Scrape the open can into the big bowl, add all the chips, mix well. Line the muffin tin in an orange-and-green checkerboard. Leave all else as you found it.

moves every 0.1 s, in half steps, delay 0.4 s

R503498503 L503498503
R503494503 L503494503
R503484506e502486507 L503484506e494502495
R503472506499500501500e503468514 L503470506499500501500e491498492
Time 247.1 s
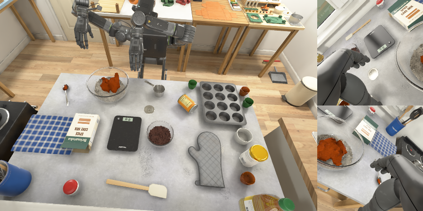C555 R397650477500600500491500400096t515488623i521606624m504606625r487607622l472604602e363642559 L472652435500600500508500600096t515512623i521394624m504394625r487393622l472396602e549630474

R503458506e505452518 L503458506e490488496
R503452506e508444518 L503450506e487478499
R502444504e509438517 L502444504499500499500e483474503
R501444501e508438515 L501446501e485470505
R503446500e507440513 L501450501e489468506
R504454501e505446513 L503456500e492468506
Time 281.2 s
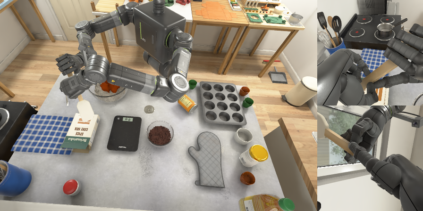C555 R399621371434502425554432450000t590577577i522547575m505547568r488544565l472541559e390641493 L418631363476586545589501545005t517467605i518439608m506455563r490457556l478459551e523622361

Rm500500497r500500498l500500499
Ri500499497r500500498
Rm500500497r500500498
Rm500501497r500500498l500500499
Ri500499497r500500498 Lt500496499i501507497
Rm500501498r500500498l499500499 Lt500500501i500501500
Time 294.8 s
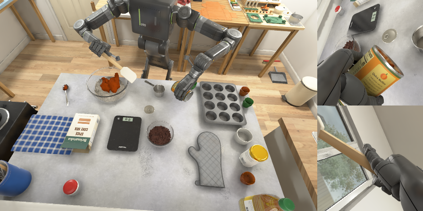C555 R421633415474501403544411488000t567596577i522543563m506545554r488542547l472538547e372655526 L538679403510599501581491558059t516490624i521415624m504417625r488416621l472414609e612633466

R411528568492502479500 L387452515507490490500e392490423
R413528569494502478500 L386452516508492488500e383482428
R413530569494502478500 L386452516507492490500e379474438
R413532569494502478500 L387452517507490490500
R417528565494502480500 L389452516507490490500
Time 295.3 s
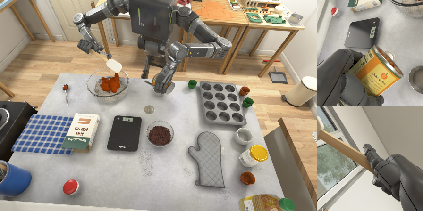C555 R399641432473499404527404493000t567596577i522543562m506545554r488542547l472538547e366653547 L510668407519598509575480563059t517490624i520415625m503418626r488416621l472414609e590634446

R446516543495502487500 L389452516508490488500
L389452516508492488500
R501498501 L389452516507492490500
L390452515507490490500
L390452515507490490500e368436521
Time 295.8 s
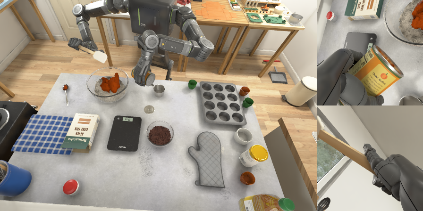C555 R379648447472499404511401498000t567596577i522543562m506545554r488542547l472538547e364646562 L482656411528595517567468567059t517490624i520415625m503418626r488416621l472414609e559626434

L397454516505492491500e372428531
L434468512503494494500e422450528
hold
L504498498
hold
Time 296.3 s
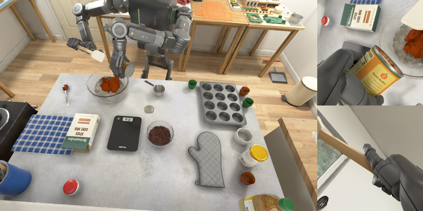C555 R379648447471499404511401498000t567596577i522543562m506545554r488542547l472538547e364646562 L455645415535590526558458570059t517490624i520415625m503418626r488416621l472414609e526613437

hold
hold
hold
R501500501 L503498503
hold
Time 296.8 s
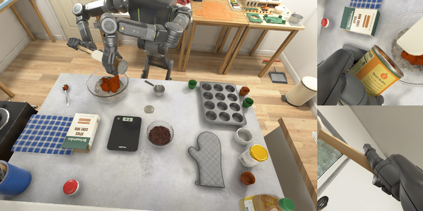C555 R379648447471499404511401498000t567596577i522543562m506545554r488542547l472538547e364646562 L452644415535590527556457570059t517490624i520415625m503418626r488416621l472414609e522610438

hold
L504498501
hold
hold
hold
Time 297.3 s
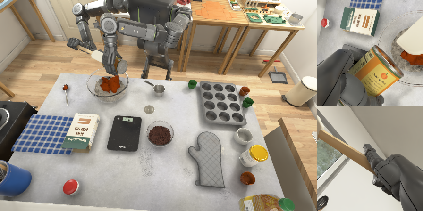C555 R379648447471499404511401498000t567596577i522543562m506545554r488542547l472538547e364646562 L451644415536590526556457570059t517490624i520415625m503418626r488416621l472414609e522610438

hold
hold
hold
hold
hold
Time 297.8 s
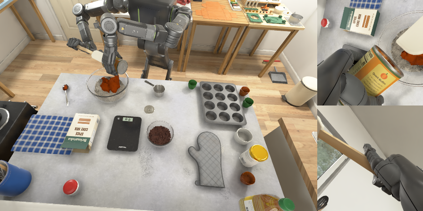C555 R379648447471499404511401498000t567596577i522543562m506545554r488542547l472538547e364646562 L451644415536590526556457570059t517490624i520415625m503418626r488416621l472414609e522611438

hold
hold
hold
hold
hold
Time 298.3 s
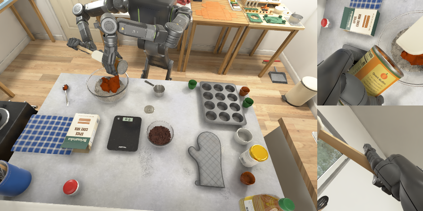C555 R379648447471499404511401498000t567596577i522543562m506545554r488542547l472538547e364646562 L451644415536590526556457570059t517490624i520415625m503418626r488416621l472414609e522611438

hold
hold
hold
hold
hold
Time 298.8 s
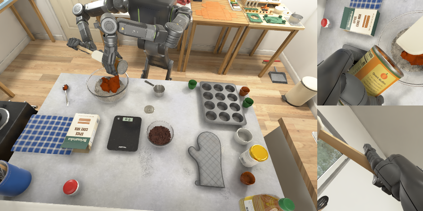C555 R379648447471499404511401498000t567596577i522543562m506545554r488542547l472538547e364646562 L451644415536590526556457570059t517490624i520415625m503418626r488416621l472414609e522611438

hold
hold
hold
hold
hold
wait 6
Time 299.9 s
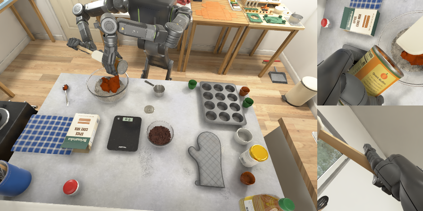C555 R379648447471499404511401498000t567596577i522543562m506545554r488542547l472538547e364646562 L451644415536590526556457570059t517490624i520415625m503418626r488416621l472414609e522611438

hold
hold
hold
R532492481500502497500 L501498501503502503500
R560490457498504496500 L499500501504504504500
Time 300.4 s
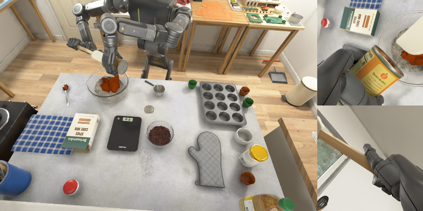C555 R379648447471499404511401498000t567596577i522543562m506545554r488542547l472538547e364646562 L451644415536590526556457570059t517490624i520415625m503418626r488416621l472414609e522611438

R573488446497504497500
R565492449499504499500e517542436
R559494452
R557496454503500500500 L502496504499500501500
R540500466518496498500 L502494504489502506500
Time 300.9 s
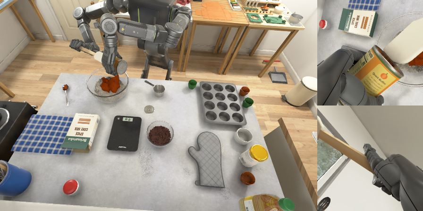C555 R387647440469499405509400499000t567596577i522543562m506545554r488542547l472538547e366653554 L451644415535590528558456568059t517490624i520415625m503418626r488416621l472414609e522611438

R519504482534494493500 L501494501479506511500
R506510497545492485500 L503496500472508515500
R502516504549492477500 L503496500468508519500
R502516507549494475500i500500497l500501499 L503496500468506522500
R503518508549494475500e482450513 L503498500468506522500
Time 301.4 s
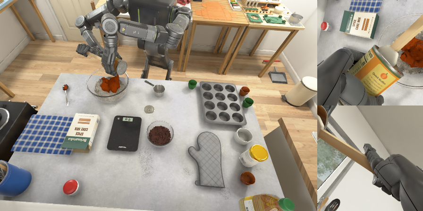C555 R398648430471509405507401488000t567596576i522543562m506545554r488542547l472538547e368658545 L450644415532592521561463570059t517490624i520415625m503418626r488416621l472414609e525611437

R505518510550492473500 L501498499470506524500
R503518511550492473500i500500497 L501496499470508524500
R503518514552492472500 L501496499470508524500
R505518515552490472500 L501496499471508525500
R508518518553490470500i500500497 L501496499470506526500
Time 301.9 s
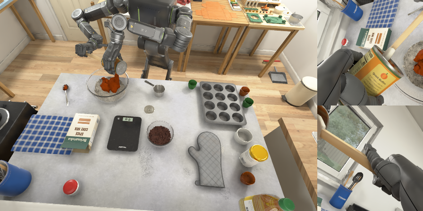C555 R398653432484551415487414451000t566597576i522544562m506545554r488542547l472538546e364647549 L450645413515599494569494572059t517490624i520415625m503418626r488416621l472414609e536615435

R508516518553490470500e493472502 L503498500471506528500e542524499
R509516520551488469500e496458493 L503498500471506528500
R511516521551488469500i500500497e494454492 L501498499472506526500
R512510522550488470500 L501498499472504526500
R513510524551488469500 L501500499473504529500
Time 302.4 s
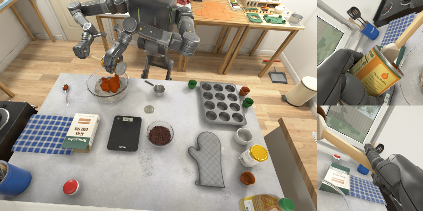C555 R399659436507582443471447420000t566597576i522544561m506545554r488542547l472538546e361637550 L448645412494595469571526565059t517490624i521415625m503418626r488417621l473414609e547621433

R515508525550488467500 L503500500473502529500
R514508526550488467500 L503500500473502529500
R509506528546486466500 L503498500472500526500
R506508528543486466500 L504498498472498523500
R504512528539486465500 L503496500472498521500e506540508
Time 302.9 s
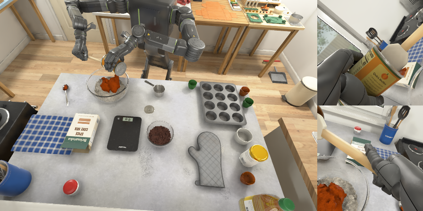C555 R402663442536591482469494405000t566597576i522544561m506545554r488542547l472538546e361629546 L447645411471581449564556553059t517491624i521415625m503418626r488417621l473414609e555630434

R502514527536486465500 L503498500472496518500
R502514524534484464500 L503496500471496516500
R504516525536484462500 L504496501468494516500
R506514525534484461500 L504494498468496514500e497532509
R506512528534486461500 L504494498468496514500
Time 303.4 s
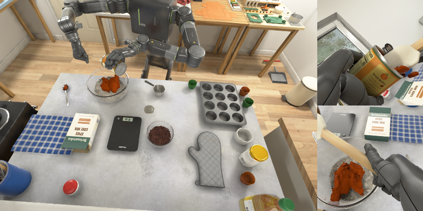C555 R404665450563576516482535408000t566597576i522544561m506545554r488542547l472538546e362630541 L447643411457560432551578536059t517491624i521415625m503418626r488417621l473414609e558641436

R502506527532490469500 L504494498471498511500
R498498526529496481500 L503498500478498509500
R494492521524498489500 L503496500483500506500
R493490519521496492500 L501498501486500506500
R491490519518494490500 L503496500485500505500
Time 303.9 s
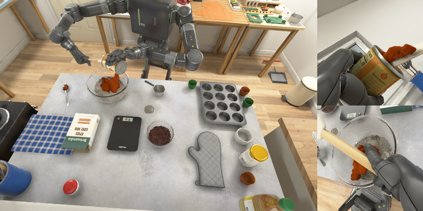C555 R405667457580543541507562422000t566597576i522544561m506545554r488542547l472538546e363635535 L447641410453535419540590515059t517491624i520415625m503418626r488417621l473414609e558650438

R486488520519494488500 L503496500485502505500e500502500
R471472525525496494500 L503494500483502503500
R458454524527496506500e502472486 L504494501484502502500
R465462514503502523500e495466511 L503496503503500494500
R482484502473508535500e486468541 L504498501524496487500
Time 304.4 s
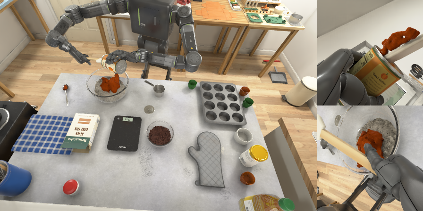C555 R402665462582526550516575436000t566597576i522544561m506545554r488542547l472538546e364635532 L447640410451521415536593502059t517491624i520415625m503418626r488417621l473414609e558653439

R493500496453512541500 L503496503535494481500
R494500495448512544500 L503498506538492478500
R494498495448514544500 L503498503538494478500
R496500493446514543500 L503502503538494478500e485452486
R494502492446514543500 L506500500538494478500
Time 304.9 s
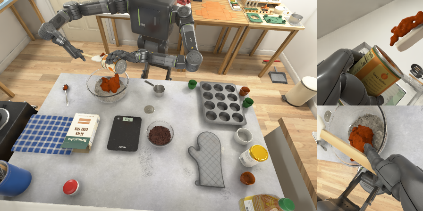C555 R395661464578544545499573431000t566597576i522544561m506545554r488542547l472538546e362629538 L447641410454530417542590509059t517491624i520415625m503418626r488417621l473414609e558649438

R495500490447514541500 L504498501538494478500
R493500490446514540500 L504498501537494475500
R493500490445514538500 L503498503537494475500
R491500489445514538500 L504498504536492476500
R493498487446512537500 L503498506536492476500e473454494
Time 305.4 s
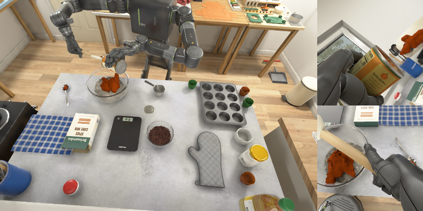C555 R392663460556582508469530410000t566597576i522544561m506545554r488542547l472538546e360627556 L448642410467563429557573538059t517491624i520415625m503418626r488417621l473414609e555639435

R493494487450510535500 L503496503533494479500
R491494489454510534500 L504496501531494479500
R495494490460508528500 L504498501526494484500
R498496490468506522500 L503498503519496488500
R501494493479504513500 L503498503513498493500
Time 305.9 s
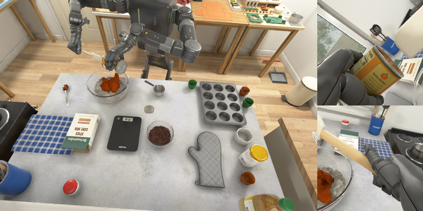C555 R388663456526590464458477412000t566597576i522544561m506545554r488542547l472538546e362627570 L448643412486586451566545560059t517490624i520415625m503418626r488417621l473414609e548628433

R501494496489502506500
hold
R501496501499502501500
hold
hold
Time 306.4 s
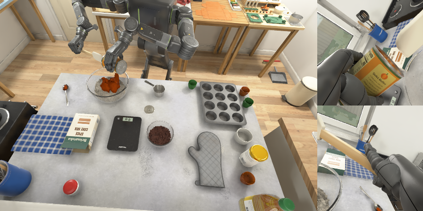C555 R386663453510582444460451422000t566597576i522544561m506545554r488542547l472538546e362628572 L449644412496593464568528568059t517490624i520415625m503418626r488417621l473414609e544624433

hold
hold
R503496500 L504498501
R506496500 L507498501
hold
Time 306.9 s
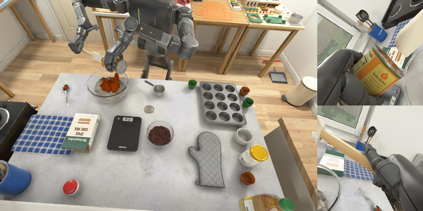C555 R386663453509582443460451423000t566597576i522544561m506545554r488542547l472538546e362628572 L449644412496593464568529567059t517490624i520415625m503418626r488417621l473414609e544624433

hold
hold
hold
R504498501503500497500 L503496500499500501500
R509498505515496490500 L503496500490500507500
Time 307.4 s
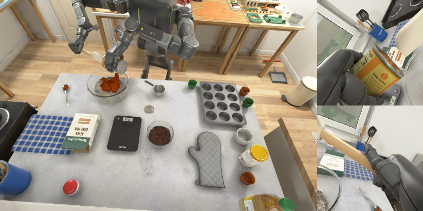C555 R386663452509582443460451423000t566597576i522544561m506545554r488542547l472538546e362628572 L449644412496593464568529567059t517490624i520415625m503418626r488417621l473414609e544625433

R514496508529494478500 L503496500479502513500
R519494509540490472500 L503496503472502518500
R520494511546490466500 L503496500468504519500
R522494512550490465500 L501498501467506521500
R520492511554490460500 L503498500464508521500e530530503
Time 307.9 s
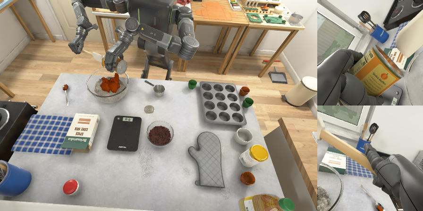C555 R388663454516586451458461418000t566597576i522544561m506545554r488542547l472538546e362627571 L449644412492591459567536565059t517490624i520415625m503418626r488417621l473414609e546626433

R527490506555488459500 L501496501462508522500
R542488496554488457500e496498417 L503494500461508521500
R559486484552486456500e501496400 L501494501460508520500
R565482481551486457500 L503494500461508518500
R562478481551486457500 L501494501460508520500e519538509
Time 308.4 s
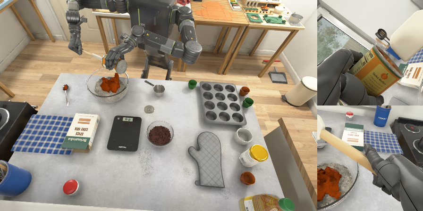C555 R393662457546588491461511408000t566597576i522544561m506545554r488542547l472538546e361627560 L448642411475572435561564548059t517490624i520415625m503418626r488417621l473414609e552633434

R558474483551486457500 L503492503460508520500
R553470481550486459500 L503492503461508518500
R549466483544488465500 L503494500467508518500
R543460483539488471500 L503496500472508518500
R538456481537490475500 L503496503475508518500e506524508
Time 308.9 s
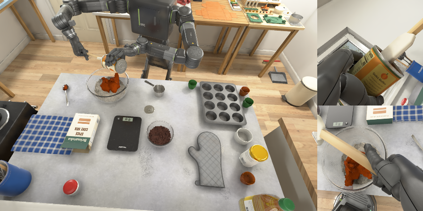C555 R408657454573560532485560421000t566597576i522544561m506545554r488542547l472538546e363627535 L447640410460542418551584518059t517490624i520415625m503418626r488417621l473414609e557643436

R536458479533490476500 L503498503478506515500
R535470481519494485500 L503498503486504509500
R529482486l500500499
hold
R507494501
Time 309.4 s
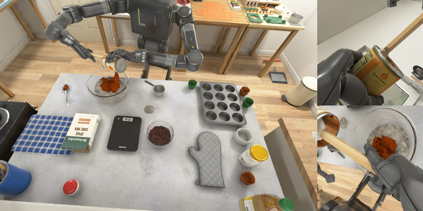C555 R418646450580524555511584447000t566597576i522544561m506545554r488542547l472538546e371627514 L447639410451515414538592494059t517490624i520415625m503418626r488417621l473414609e559650439

L499498504
hold
R504496498497498497500
hold
R504496501
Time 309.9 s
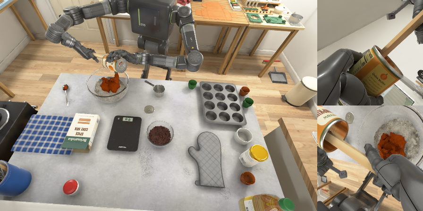C555 R421644448580521556513586450000t565597576i522544561m506545554r488542547l472537546e373627511 L447639410450513414537593492059t516490624i520415625m503418626r488417621l472414609e560651439

R503498506496496499500
R503506508494494500500
R507518510492494503500 L499498504503498497500
R514528508490496507500 L500498503504498496500
R517532508489498509500 L500496503506498497500
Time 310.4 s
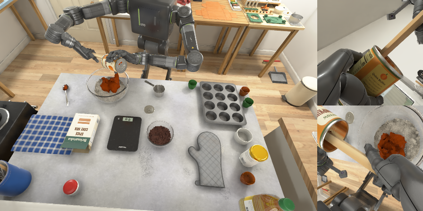C555 R421644448580520557513586451000t565597576i522544561m506545554r488542547l472537546e373627511 L447639410450513414537593492059t516490624i520415625m503418626r488417621l472414609e560651439

R514532505483500515500 L501498501511498494500
R510526501471504525500i500501497e482488530 L501498501521494489500
R506520497460508534500 L501496501528492485500
R501518496453510538500 L502496504533492482500e487464488
R500518494452510540500 L502494504533492482500
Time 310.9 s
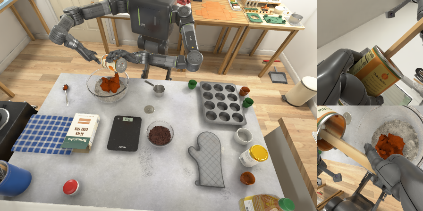C555 R423651449579529555508583445000t566597576i522544560m506545554r488542547l472537546e371629514 L447640410451518414540592497059t516490624i520415625m503419626r488417621l473414609e559650439

R497518492453510541500 L501496501535492481500
R495518487454510540500 L501500501535492481500
R494514486454508540500 L503498503535494481500e483458489
R494510486454508540500 L503496503533494482500
R493508487453510541500 L503496503532494481500
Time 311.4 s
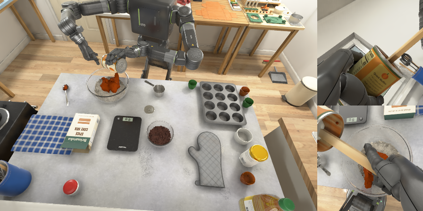C555 R422657446569566529480556420000t567597576i522544560m506545554r488542547l472537546e366625525 L448641410461546420551583523059t517491624i520415625m503419626r488417621l473414609e557643436

R491506486454510540500 L503498503532492481500
R490504485454510540500 L504498504533494482500e481462493
R488502483457508539500 L504498504535494483500
R488498483457508539500i501501497 L504498501534494485500
R485492483460510539500 L503498503534494485500
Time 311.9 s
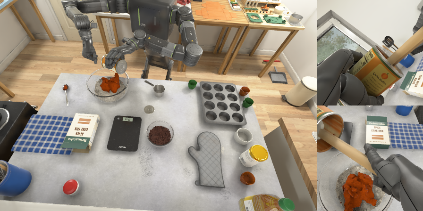C555 R418660441545589493461512409000t567597576i522544560m506545554r488542547l472537546e363624533 L448643411475572435561564547059t517491624i520415625m503419626r488417621l473414609e552635434

R485490486462510541500 L504500504532496486500
R484488493467506532500i500501497 L504500504528498491500
R485490508483502515500 L504498504514498497500
R474492525496500502500e489492547
R453496541e487486573 L503496503
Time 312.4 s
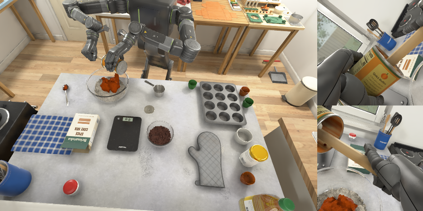C555 R414659435515589458459467415000t567597576i523544559m506545553r487542547l472538546e363629535 L449644412488590458565539565059t517490624i520415625m503418626r488417621l473414609e547628433

R435500551e487488595
R428504556499500501500e493494603
R427502554e499490603 L503498503501500499500
R427504554497500503500e507490597 L504500501
R439500541490502507500 L503496500507500496500
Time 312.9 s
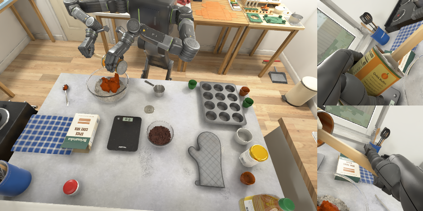C555 R404658441511586451461458418000t566597576i523544559m506545553r487542547l472538546e361628548 L449644412490593464565534568059t517490624i520415625m503419626r488417621l473414609e546627433

R461498518476504516500 L504496498515498490500
R481496496463506525500 L503498500524496484500
R490492488456506530500 L504498501529496481500
R493488487451504531500 L503496503531496479500
R491486489451504531500 L504496501531496479500
